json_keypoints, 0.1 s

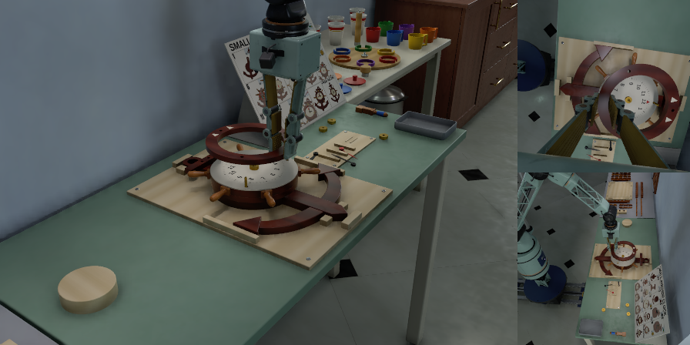R 810 -28 137, 1 1 -100, 100 0 1, 25. Base. Camera 175 898 657, 53 -71 -46, -80 -60 -1
{"arm": {"points": [808.7, -29.5, 257.2, 787.6, -28.0, 136.9, 832.6, -28.3, 137.5]}, "base": [0.0, 0.0, 0.000]}

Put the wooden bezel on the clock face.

{"arm": {"points": [805.8, -35.6, 236.9, 796.3, -35.9, 116.9, 816.3, -36.0, 117.0]}, "base": [-0.1, -0.1, 0.000]}
